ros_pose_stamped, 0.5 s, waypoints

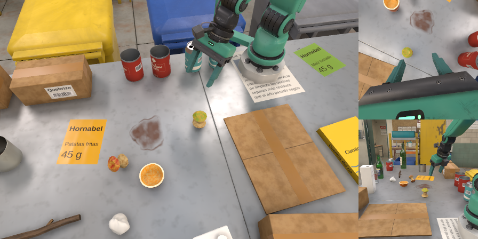R 327 -97 173, 43 -13 -89, -13 -99 8, 70. Camera 771 146 681, -45 -33 -83, -58 82 -1
pose: {position: {x: 0.3265, y: -0.0971, z: 0.1733}, orientation: {x: 0.972, y: -0.055, z: 0.224, w: 0.053}}
gripper: {position: 0.0700}

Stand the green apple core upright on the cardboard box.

pose: {position: {x: 0.3442, y: -0.0540, z: 0.1040}, orientation: {x: 0.967, y: 0.003, z: 0.251, w: 0.039}}
